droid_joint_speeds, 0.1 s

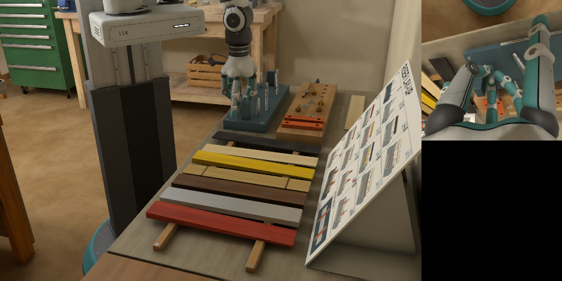R joints -40 34 132 1 14 -29, 343 239 39, 0 0 -100, 37 93 1, 5, tips 0 -10 144, 96 -31 142, 6 9 145, -7 9 145, -95 -31 143. Torso joints 815. Camera 1382 -328 491, -82 37 -44, 43 90 -5

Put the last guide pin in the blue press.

[0.00, 0.00, 0.00, 0.00, 0.00, 0.00, 0.97, 0.000, -0.020, 0.010, 0.000, 0.000, 0.000, 0.011, 0.021, 0.011, -0.010, 0.020, 0.010, 0.000, 0.000, 0.000, 0.000]
